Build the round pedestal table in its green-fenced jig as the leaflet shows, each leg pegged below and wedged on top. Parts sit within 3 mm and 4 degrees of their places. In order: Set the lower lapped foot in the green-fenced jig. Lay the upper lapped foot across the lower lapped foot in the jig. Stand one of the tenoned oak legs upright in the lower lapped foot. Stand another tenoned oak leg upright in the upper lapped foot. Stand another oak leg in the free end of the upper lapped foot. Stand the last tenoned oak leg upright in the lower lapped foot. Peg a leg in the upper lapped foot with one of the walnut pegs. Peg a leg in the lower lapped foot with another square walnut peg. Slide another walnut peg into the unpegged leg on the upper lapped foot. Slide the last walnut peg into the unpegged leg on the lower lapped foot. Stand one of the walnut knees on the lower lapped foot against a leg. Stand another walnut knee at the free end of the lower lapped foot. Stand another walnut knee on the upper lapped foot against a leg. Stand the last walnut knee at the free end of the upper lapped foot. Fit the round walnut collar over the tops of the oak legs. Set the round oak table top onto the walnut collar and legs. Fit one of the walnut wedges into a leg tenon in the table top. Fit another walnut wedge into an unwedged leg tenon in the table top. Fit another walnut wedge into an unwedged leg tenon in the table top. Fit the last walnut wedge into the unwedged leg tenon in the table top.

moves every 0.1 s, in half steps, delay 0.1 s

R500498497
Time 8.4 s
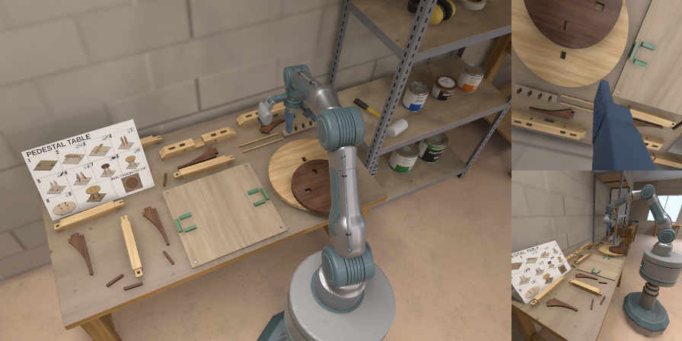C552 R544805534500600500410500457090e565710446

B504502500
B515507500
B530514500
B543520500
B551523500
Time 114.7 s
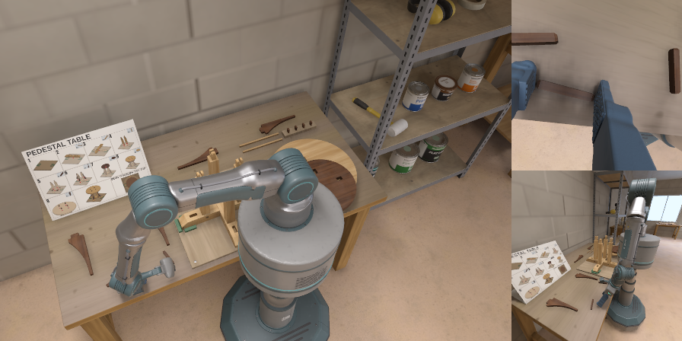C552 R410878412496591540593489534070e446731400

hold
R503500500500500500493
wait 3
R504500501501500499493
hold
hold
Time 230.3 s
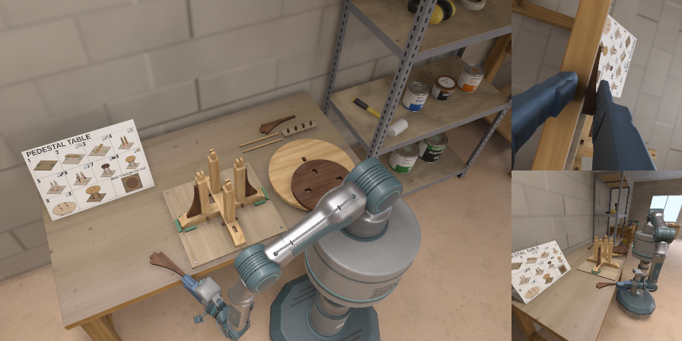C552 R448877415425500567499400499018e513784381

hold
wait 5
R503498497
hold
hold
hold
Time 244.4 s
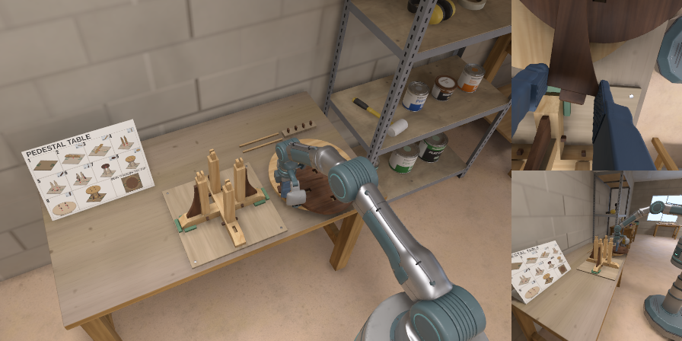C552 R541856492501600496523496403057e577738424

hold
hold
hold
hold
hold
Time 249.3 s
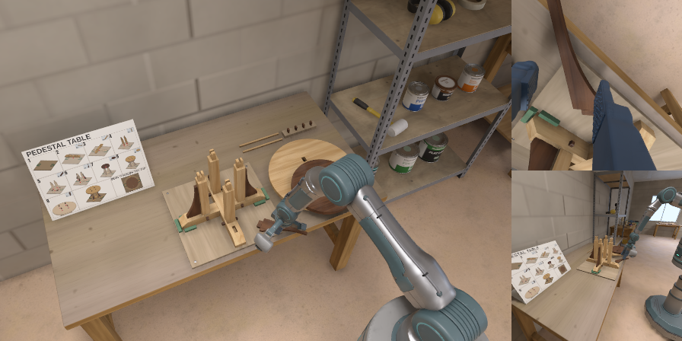C552 R534866459486596523433508426062e567719410

R563484478501532545474
R549490475492526545500
R546490481488524550500
R551494485484524554500
R551496491481522557500
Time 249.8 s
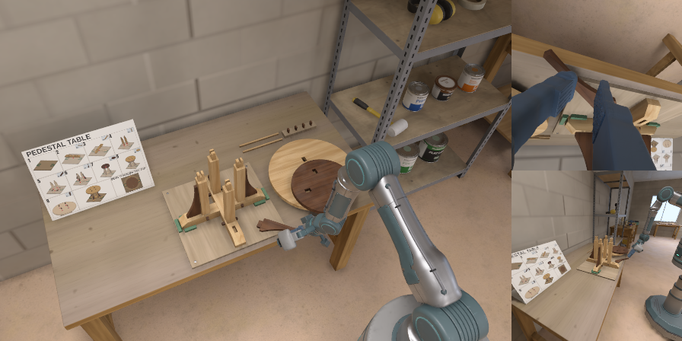C552 R549863453454584528419474447026e583714418

R548500494481522557500
R542504497481520557500
R538508498481518557500
R534512502480518558500
R531514505480516558500
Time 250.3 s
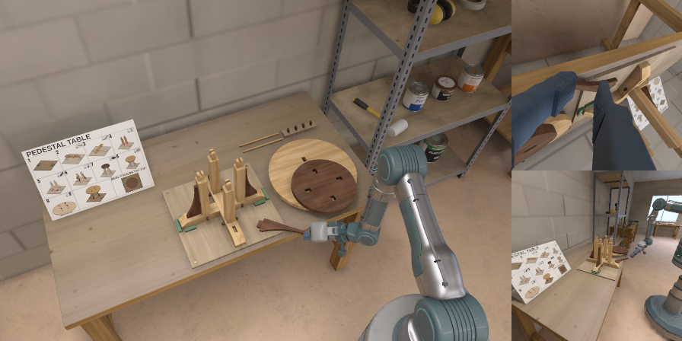C552 R560864452422557526437428470026e608729431

R526516508481516557500
R520518511481514557500
R514522511480514555500
R511524514481512554500
R507520513485512547500
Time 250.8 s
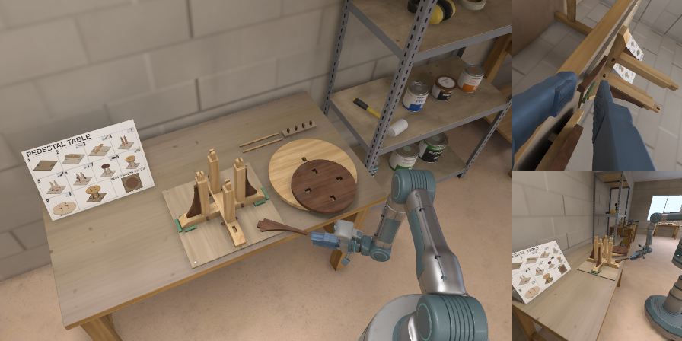C552 R566869455406518530479402493026e626760435

R506514508489508534500
R501506504493506518500
R500500500499502507500
R499498499
hold
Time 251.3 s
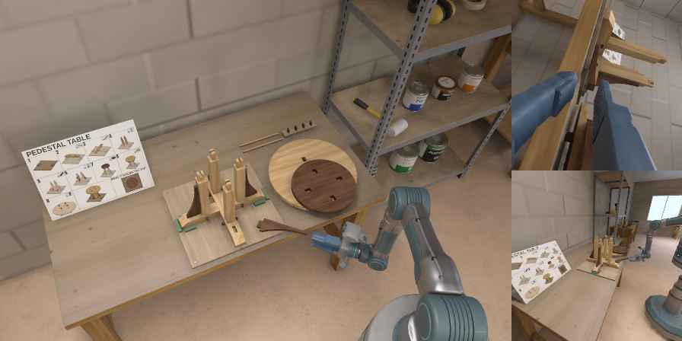C552 R567872457406499533501400500026e628778432

hold
hold
R497498497
R496498496
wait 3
R479494505500502497500
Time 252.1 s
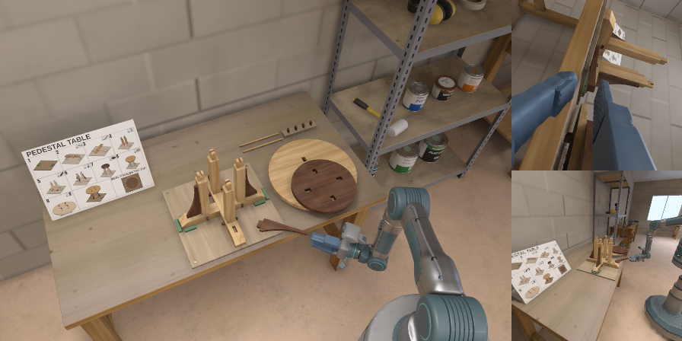C552 R567872457406499534501400500026e628778432

R458492512501504496500
R446494515
R451498516
R462500513501500499500
R475500509
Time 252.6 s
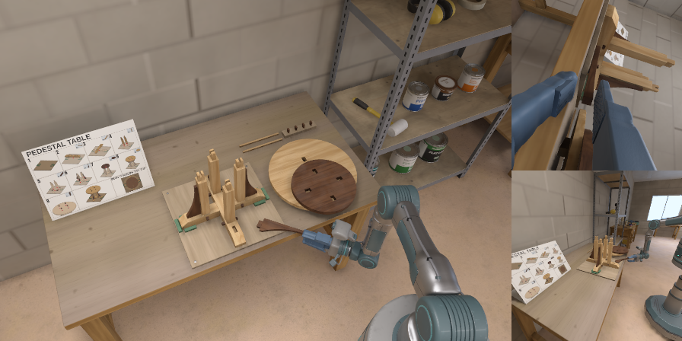C552 R557872460406501535499400500026e618776433

R489500503
hold
R500498497
R500498497500500500481
hold
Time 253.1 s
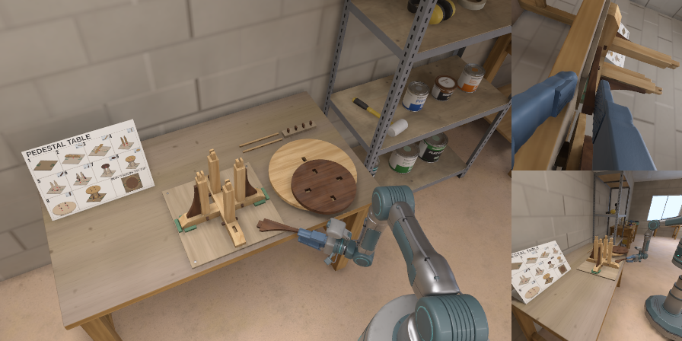C552 R554872461406501535498400499026e615777432

hold
R499496499
hold
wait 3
R500476497
R497454497500500497500
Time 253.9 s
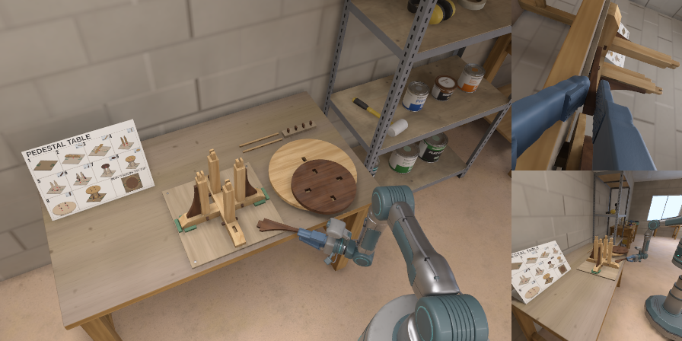C552 R554872461406501535498400499011e615777432

R480430500503500483500
R460420501507498467500
R446420498509496453500
R442430497509496448500
R442436497511496446500
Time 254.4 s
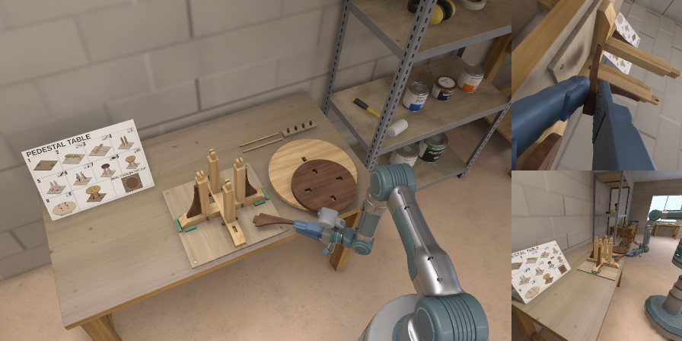C552 R548857462409520535477403496011e607749434

R445438496512496445500
R445440496512498445500
R445442496509498445500
R443448498509498445500
R445450499509498445500
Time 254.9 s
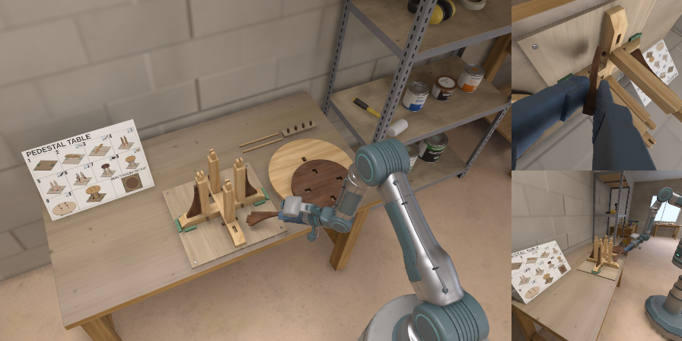C552 R533842462428559537434426487011e588711418

R445454502509498445500
R448456505506496445500
R446458504501492445500
R443458504494490446500
R441460501487486454500
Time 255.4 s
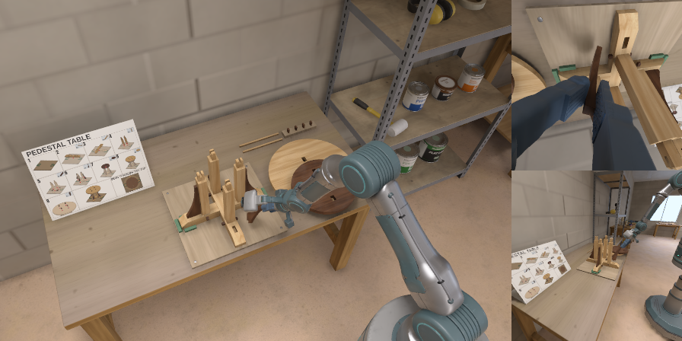C552 R518831463463584539407468480011e573694398

R439468494481482462500
R435474492474480469500
R426482495470478474500
R424488498470478476500
R431496499473480482500
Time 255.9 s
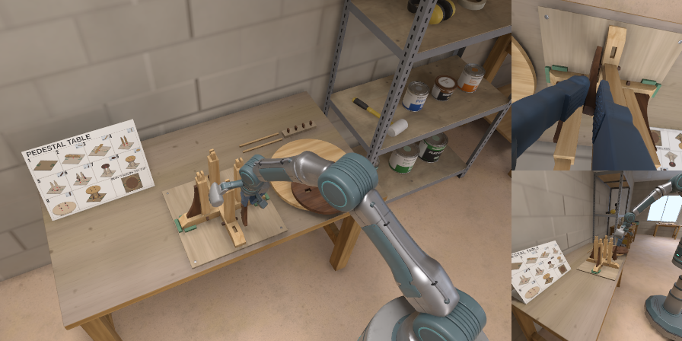C552 R501823463490598518405497468011e561704396

R450498499480486489500
R475498498
hold
hold
hold
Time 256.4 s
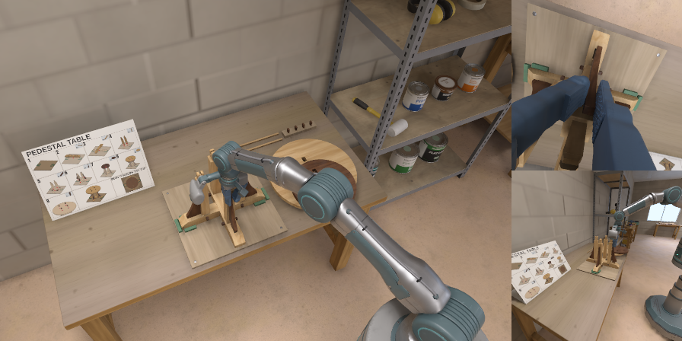C552 R489823463499600503409500458011e554721400

hold
hold
R507498501
hold
R507496501
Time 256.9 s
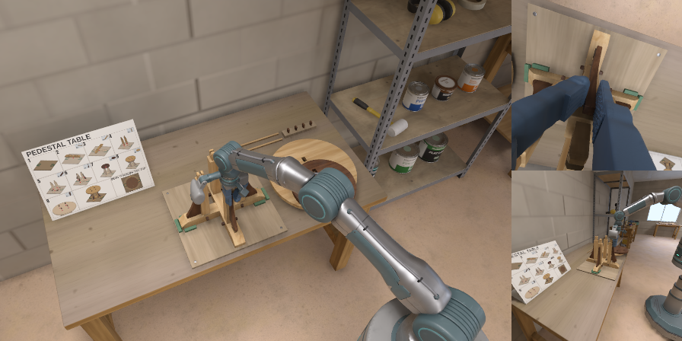C552 R489823463499600503409500458011e554721400

hold
hold
hold
R503504494501498501500
R503510491
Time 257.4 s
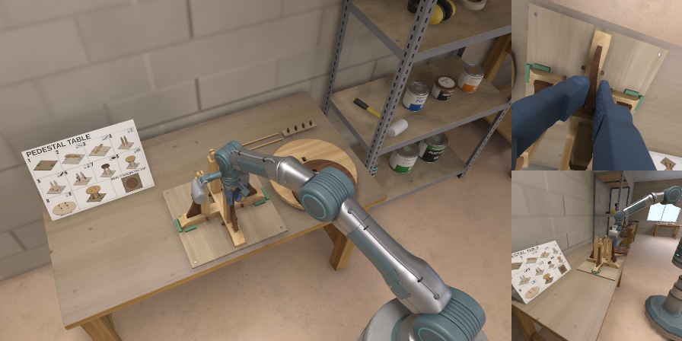C552 R490823463499600503409500458011e554721400

R503514494501498501500
R503514497
R504518499
R504520499
R504514499
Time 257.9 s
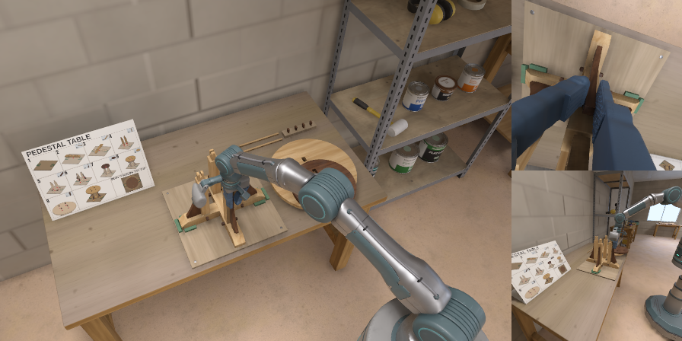C552 R490828463498600504410500457011e554722400

hold
hold
hold
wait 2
R503494497
hold
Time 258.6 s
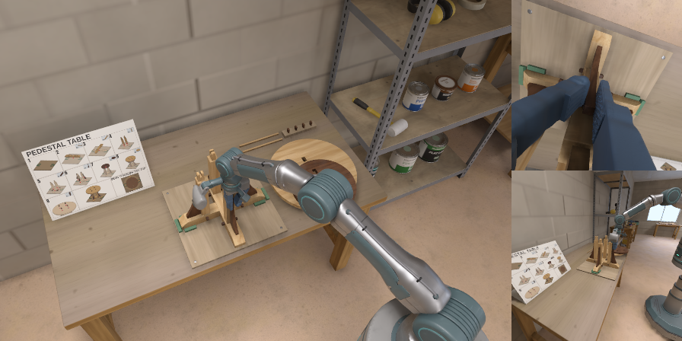C552 R490830463498600504410499457011e554723400

hold
hold
R503496497500500500513
hold
hold
hold
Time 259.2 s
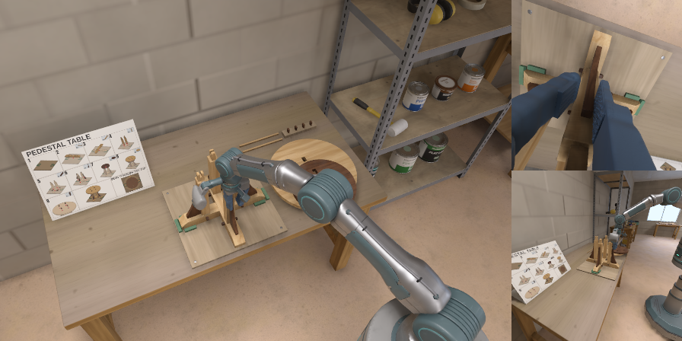C552 R490830462498600504410500457024e553722400

R503494500
R503472497
R506452494500498500500
R523454491506492506500
R548480494511484511500
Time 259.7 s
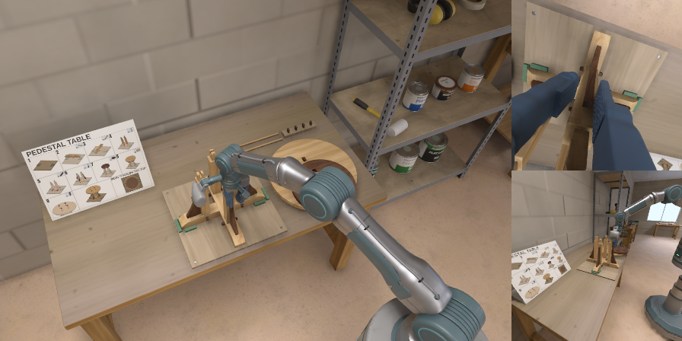C552 R490824462497600504410500456024e554719399

R578516500519474518500
R595544506524468521500
R588550505527470518500
R568542505526476514500
R554536502523478514500
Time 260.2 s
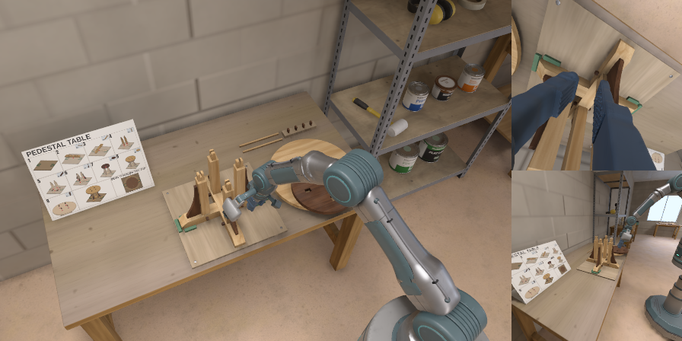C552 R509831462479596521423497436024e566701398

R567542506528478508512
R592552514541480498500
R601556517549482489500
R602554518551486480500
R598550520551492471500
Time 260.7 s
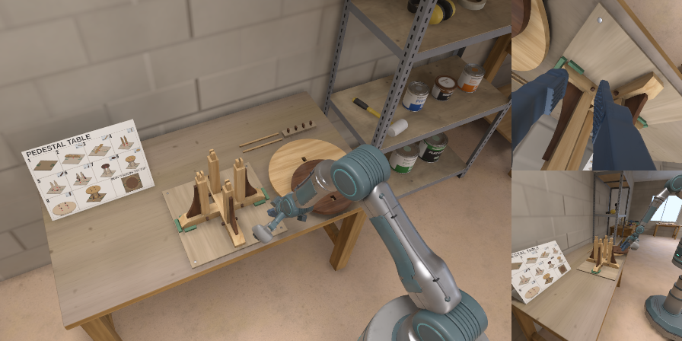C552 R529843465474585546436521426036e570701402

R592546517550494465500
R585544513552494464500
R579542513550496463500
R577540513550498463500
R575540512550498463500
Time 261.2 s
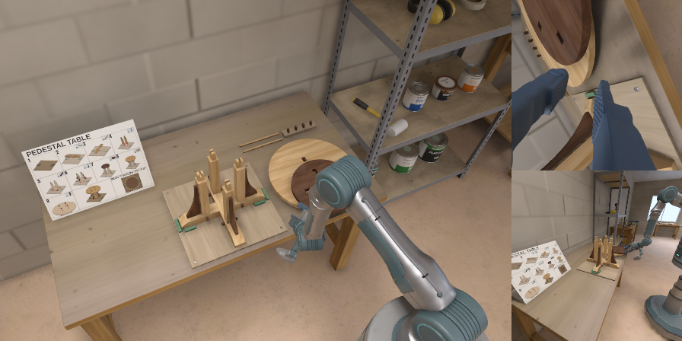C552 R552855469494562578454568443036e564718408

R572540512549498464500
R571538513549498464500
R571536510549498464500
R569536506549498464500
R561534503543500467500
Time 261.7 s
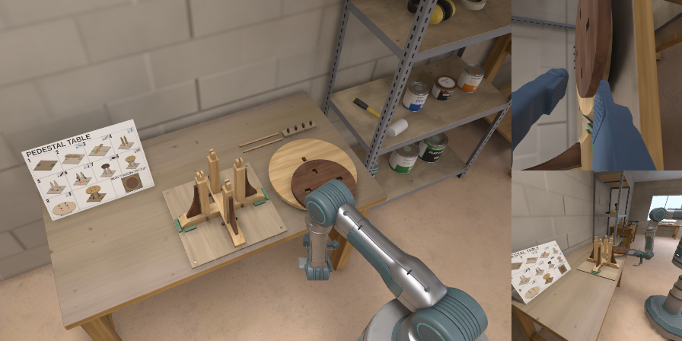C552 R571865472507523597484596478036e562751414

R548526502535500475500
R531516500524500484500
R516506498511500491500
hold
hold
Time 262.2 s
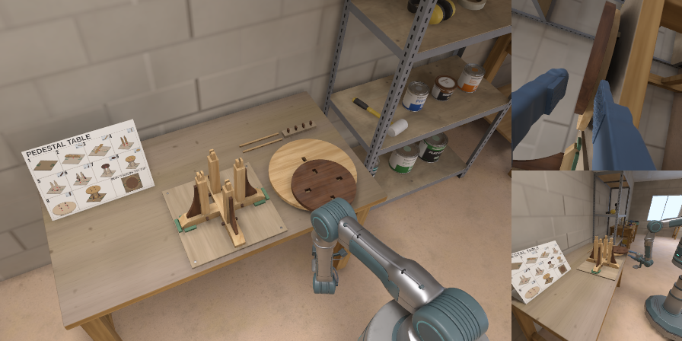C552 R580870473509499600501600500036e568776416

hold
hold
hold
R499500499
hold
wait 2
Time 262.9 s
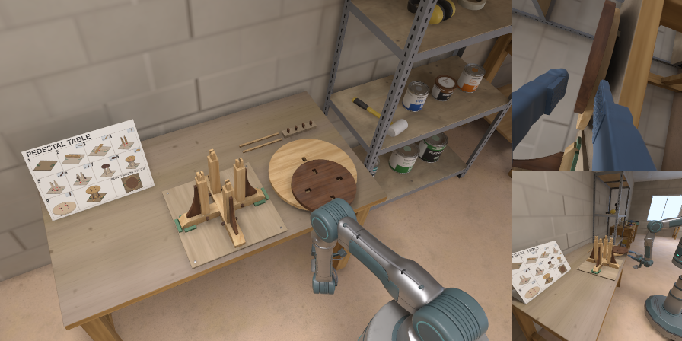C552 R580870473509500600501600500036e568776416

R503498520
R505498541499500501500
R505498552497500503500
R505496549
R503496540496500501500
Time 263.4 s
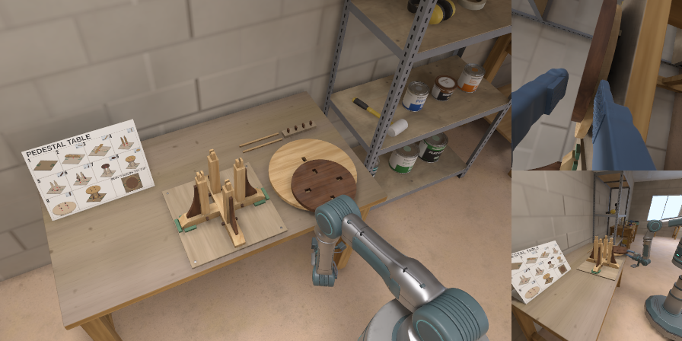C552 R580870481509501600500600499036e572775418

R505498527
R502496513
R501496504
hold
hold
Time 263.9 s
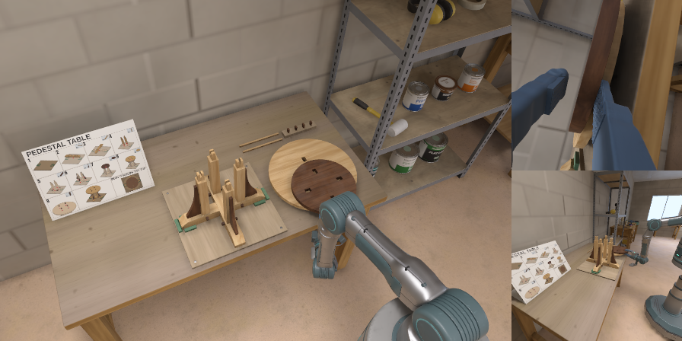C552 R581870486509503600500600497036e575774421

R501496499500500500474
hold
hold
hold
R501498496
R500498486
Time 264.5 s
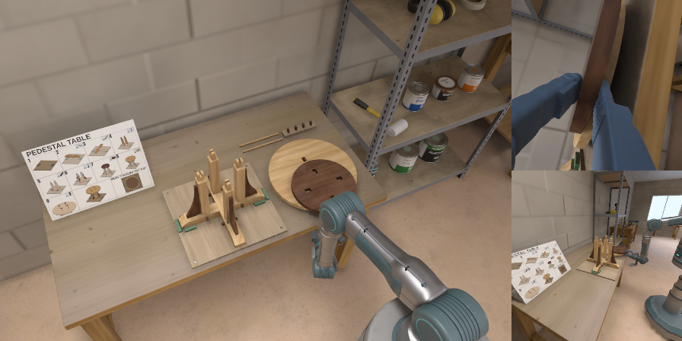C552 R581870486509502600500600498020e575773421

R500498475
R498498467500500500500
R497498469
R498498479
R500498489500500500510
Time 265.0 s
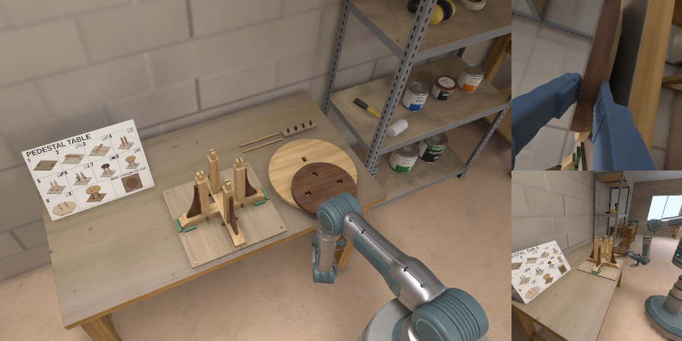C552 R581870481509502600500600498020e573774419

R500498494500500500508
hold
hold
R501498501
R502498507503500500500
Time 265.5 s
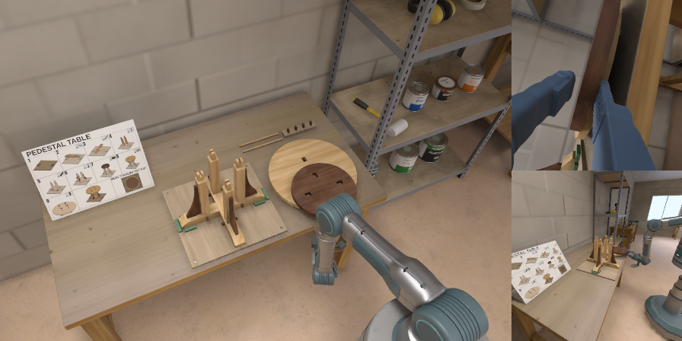C552 R580870480509502600500600498028e572774419

R503500514507500498500
R505500524506500500500
R505498530
R502494521
R500494506
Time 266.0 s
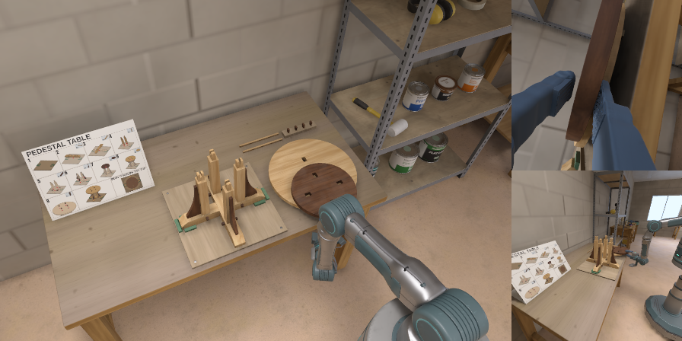C552 R581870486509499600500600501028e575776420

hold
hold
hold
R501498499500500500472
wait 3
R501500499500500500500
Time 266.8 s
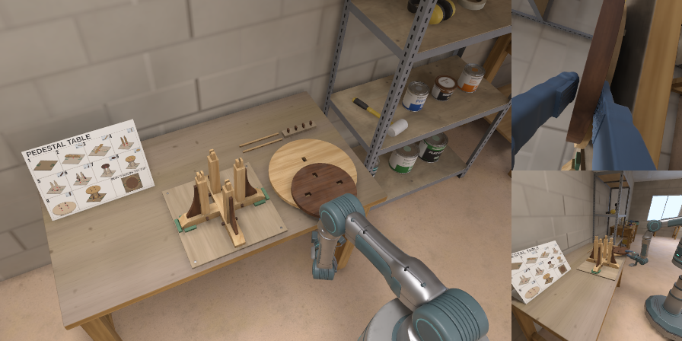C552 R581870486509499600500600501019e575776420

hold
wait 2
R501492499510500498500
R501484499520500497500
R501474499528500497500
R501464499531500497500
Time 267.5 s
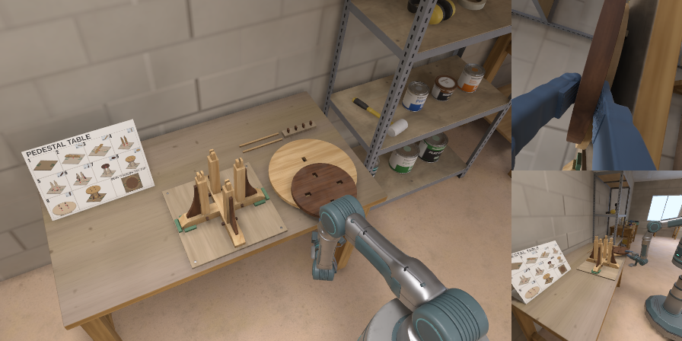C552 R581869486509494599501600506021e576778420

R501458499531500497500
R501452499528500497500
R499456499524500498500
R499468499517500500500
R499482499
